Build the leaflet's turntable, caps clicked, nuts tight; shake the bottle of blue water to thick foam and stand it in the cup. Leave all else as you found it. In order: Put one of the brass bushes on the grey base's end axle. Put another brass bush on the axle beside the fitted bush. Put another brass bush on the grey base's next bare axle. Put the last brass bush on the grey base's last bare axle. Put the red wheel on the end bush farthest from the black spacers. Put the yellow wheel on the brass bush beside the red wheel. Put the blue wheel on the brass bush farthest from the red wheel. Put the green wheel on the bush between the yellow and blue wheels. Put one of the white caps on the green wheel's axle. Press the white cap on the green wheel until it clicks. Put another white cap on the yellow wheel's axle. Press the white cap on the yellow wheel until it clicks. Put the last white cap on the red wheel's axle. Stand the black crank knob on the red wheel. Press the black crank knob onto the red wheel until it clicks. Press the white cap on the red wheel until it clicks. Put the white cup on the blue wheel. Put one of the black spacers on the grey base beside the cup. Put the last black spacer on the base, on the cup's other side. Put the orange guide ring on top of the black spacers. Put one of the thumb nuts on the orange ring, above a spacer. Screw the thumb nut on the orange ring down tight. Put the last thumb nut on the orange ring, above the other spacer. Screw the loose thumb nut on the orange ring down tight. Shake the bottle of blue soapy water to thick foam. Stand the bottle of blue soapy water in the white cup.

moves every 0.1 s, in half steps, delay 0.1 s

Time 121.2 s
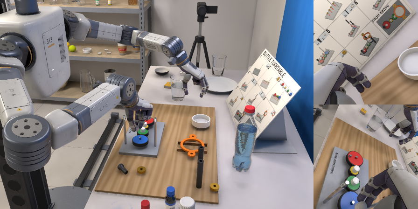C528 R485640487499600500549500587011t515533624i524559625m507558625r490542556l478541551e431594392 L543644558500600500403500525050t515486624i524420625m507420626r490460566l479461560e467599629

R528482630502506499500e600512593
R515492622502506499500i499495498e585512592
R508510607
R505530583500504497500
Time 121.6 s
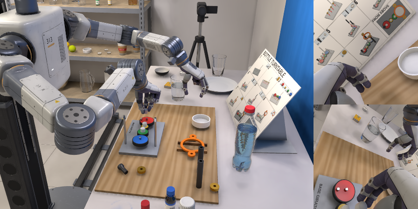C528 R491638512499600500553500585011t515533624i524559625m506558625r490543556l478542551e452598410 L543644558500600500403500525050t515486624i524420625m507420626r490460566l479461560e467599629

R504548554
R501552529
R501546512
R500530503
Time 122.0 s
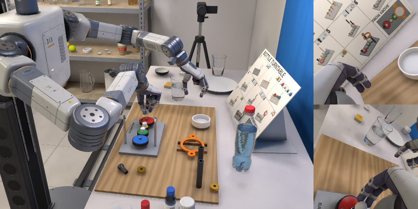C528 R492646522500600500554500584011t515533624i524559625m506558625r490543556l478542551e457603421 L543644558500600500403500525050t515486624i524420625m507420626r490460566l479461560e467599629

R500514500500500500500
hold
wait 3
R500502500
R498506501
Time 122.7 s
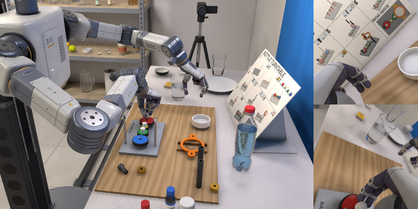C528 R492649522500600500554500584011t515533624i524559625m506558625r490543556l478542551e457606422 L543644558500600500403500525050t515486624i524420625m507420626r490460566l479461560e467599629

R498510501
R500510500
R500510500
R500512500
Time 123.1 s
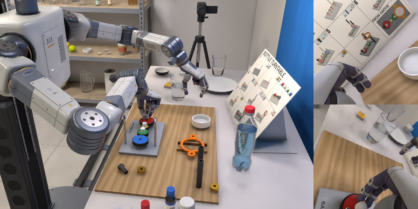C528 R492651522500600500554500584011t515533624i524559625m506558625r490543556l478542551e456607422 L543644558500600500403500525050t515486624i524420625m507420626r490460566l479461560e467599629

R500512500
R500508500
R500504500
hold
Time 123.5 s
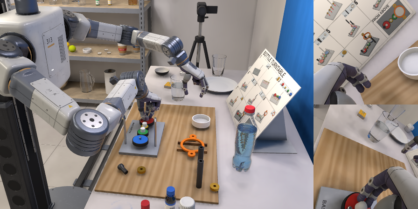C528 R492653522500600500554500584011t515533624i524559625m506558625r490543556l478542551e456608422 L543644558500600500403500525050t515486624i524420625m507420626r490460566l479461560e467599629

Rt500509497
hold
hold
Lt500503501i499496501m499505498
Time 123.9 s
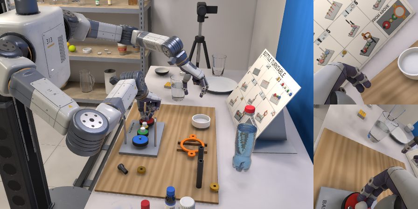C528 R492653523500600500554500584011t515533624i524559625m506558625r490543556l478542551e456608422 L543644558500600500403500525050t515486624i524420625m507420626r490460566l479461560e467599629

Lt499511501i496488501m498521488
Lt500520500i495480500m499533468
Lt500522498i494479498m500529460
Lt500516497i494486497m501515466
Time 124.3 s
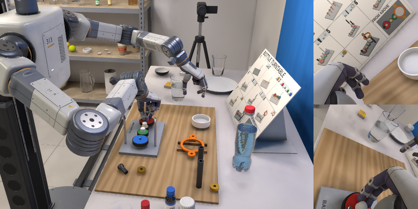C528 R492653523500600500554500584011t515533624i524559625m506558625r490543556l478542551e456608422 L543644558500600500403500525056t515496626i521408627m505442612r490460566l479461560e467599629

Lt500508498m501504480
hold
Lm500500495
Rt500507498i499496499m500496498 Lt500490502i500505502m500500498
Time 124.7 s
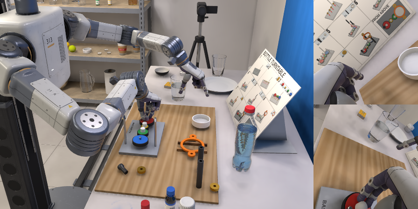C528 R492653522500600500554500584011t515533624i524559625m506558625r490543556l478542551e456608422 L543644558500600500403500525072t515512623i515394624m506456576r490460566l479461560e467599629

Rt500502500i500499500m500499500 Lt500484502i500511502
R500498500t500499500i500501500m500501500 Lt500485501i500511501
Rt500497500i500503500m500503500 Lt500490500i500513500
R502494499t500497500i500504500m500504500 L498498497500502500500t500491500i500511500
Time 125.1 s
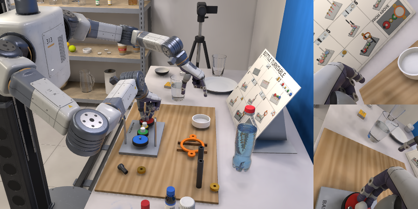C528 R492653522500600500554500584012t515532624i524559625m506559625r490543556l478542551e456608422 L543644558500600500403500525053t515498625i515405626m506456575r490460566l479461560e467599629

R502474496 L484488484500508500500t500488500i500512500
R506450491t500499500i500503500m500504500r500499502l500499501 L465480468503518500500t500488500i500512500
R523438474500508500500i500502500r500497503l501498505 L441484448504536499500t500490500i500511500
R543440450500516500500i500502500r500499505l500499504 L421494434506552498500t500492500i500510500
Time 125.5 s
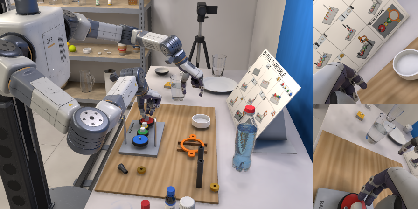C528 R492648522500600500554500584019t515529624i524563625m506563625r490543556l478542551e457605421 L540642555500600501405500530033t515486625i515419625m506456575r490460566l479461560e467599629

R564454425500526500500t500499500r500499503l501498504e487460458 L407502421508562497500t500498500i500505500
R577470408500530500500r499501505l500499504 L403506415508566497500t500497500i500504500
R584482397500534500500r500499505l501499504 L401508409508568497500t500497499i500504499m500500499r500500499
R578486393500536500500r500499505 L402510410507568495500t501492498i501509498m500500497r500500498l500500498e520504473
